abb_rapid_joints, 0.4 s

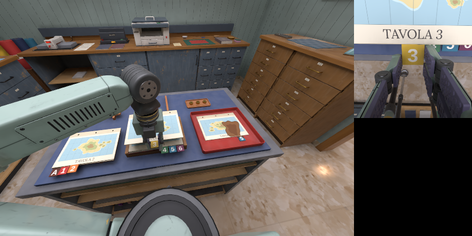R joints -85 112 60 139 54 92 -60, 489 31 971, 0 1 -100, 1 -100 -1, 29. Torso joints 618. Base. Camera 236 -13 1350, 70 -11 -71, -16 -99 0
MoveAbsJ [-85.3,111.6,60.2,138.6,54.0,92.3,-60.3], vmax, fine, tool0;
g_MoveTo 29.4;
Set_torso [618.3];
Set_base [0.0,0.0,0.0];

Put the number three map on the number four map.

MoveAbsJ [-85.4,111.3,60.6,139.2,54.6,91.5,-60.5], vmax, fine, tool0;
g_MoveTo 20.5;
